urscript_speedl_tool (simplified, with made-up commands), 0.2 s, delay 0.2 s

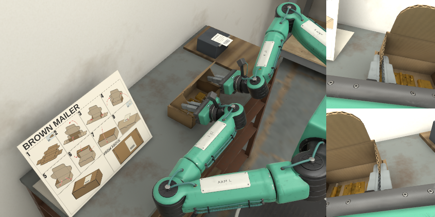R 201 970 1066, -75 31 58, 62 2 79, 2. L 90 968 910, -78 31 55, 57 -2 82, 6. Base. Camera 1891, 0 74 68, 100 0 0

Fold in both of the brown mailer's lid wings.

right: speedl(in_tool([0.000, 0.002, 0.000, 0.01, 0.01, 0.01]), a=5)
right: rq_move(254)
left: speedl(in_tool([-0.001, -0.002, -0.005, 0.00, -0.04, 0.01]), a=5)
left: rq_move(209)
set_base([0.000, 0.000, 0.00])
